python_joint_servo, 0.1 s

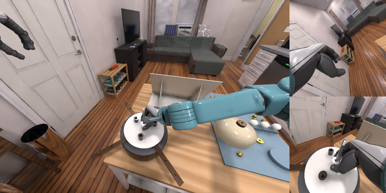R joints 104 32 -103 129 44 -64 115, 443 3 166, -4 42 -91, 100 8 -1, 28, tips 15 24 125, 22 67 125, 4 68 126. L joints 130 75 -76 109 78 -82 36, 508 387 463, 34 1 -94, -94 -5 -34, 33, tips 15 -23 124, 21 -71 125, 4 -71 125. Torso joints 257. Base. Head 0 39. Camera 175 -1 543, 78 0 -63, 0 -100 0
right.servo_j([1.819, 0.555, -1.794, 2.245, 0.768, -1.113, 2.009])
right.gripper.move(0.028)
right.move_thumb(0.015, 0.024, 0.125)
right.move_index(0.022, 0.067, 0.125)
right.move_middle(0.004, 0.068, 0.126)
left.servo_j([2.273, 1.308, -1.335, 1.900, 1.358, -1.431, 0.632])
left.gripper.move(0.033)
left.move_thumb(0.015, -0.023, 0.124)
left.move_index(0.021, -0.071, 0.125)
left.move_middle(0.004, -0.071, 0.125)
torso.move(0.257)
base.move(0.000, 0.000, 0.000)
head.move(0.000, 0.681)

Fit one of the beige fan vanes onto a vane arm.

right.servo_j([1.923, 0.622, -1.912, 2.119, 1.030, -0.669, 1.500])
right.gripper.move(0.031)
right.move_thumb(0.015, 0.023, 0.125)
right.move_index(0.022, 0.068, 0.125)
right.move_middle(0.004, 0.070, 0.126)
left.servo_j([2.272, 1.308, -1.336, 1.898, 1.357, -1.430, 0.631])
left.move_thumb(0.015, -0.022, 0.125)
head.move(-0.001, 0.682)
